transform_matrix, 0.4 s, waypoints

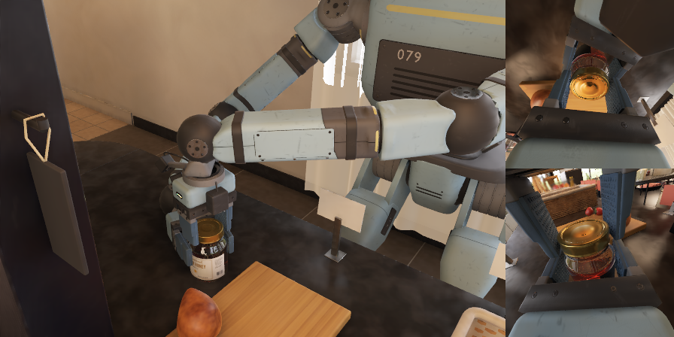R 682 -181 55, 42 91 0, 91 -42 0, 69. L 681 -182 100, 0 0 -100, -98 22 0, 58. Camera 1138 286 583, -68 -54 -49, -62 78 0
right matrix: -0.002 0.908 0.420 0.682 0.000 -0.420 0.908 -0.181 1.000 0.002 0.000 0.055; gripper: 0.069
left matrix: -0.216 -0.976 -0.001 0.681 -0.976 0.216 0.003 -0.182 -0.003 0.002 -1.000 0.100; gripper: 0.058

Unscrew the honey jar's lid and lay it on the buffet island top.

right matrix: -0.001 0.907 0.421 0.682 -0.001 -0.421 0.907 -0.180 1.000 0.001 0.002 0.056; gripper: 0.055
left matrix: 0.609 -0.793 0.002 0.681 -0.793 -0.609 0.001 -0.183 0.001 -0.002 -1.000 0.100; gripper: 0.045
